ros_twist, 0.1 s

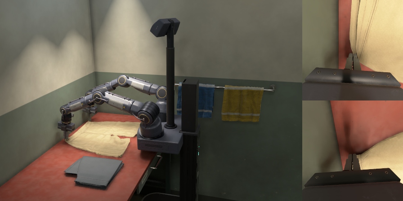R 713 -230 855, 13 0 -99, -99 0 -13, 2. L 711 128 855, 13 0 -99, -99 0 -13, 2. Base. Camera -424 1797 1768, 27 -91 -32, -96 -28 -2

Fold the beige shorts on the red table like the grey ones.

right_twist: {linear: {x: -0.004, y: 0.000, z: 0.001}, angular: {x: 0.00, y: 0.00, z: 0.00}}
right_gripper: {position: 0.001}
left_twist: {linear: {x: -0.006, y: 0.001, z: 0.000}, angular: {x: 0.03, y: -0.02, z: 0.00}}
left_gripper: {position: 0.001}
cmd_vel: {linear: {x: -0.007, y: 0.000}, angular: {z: 0.00}}
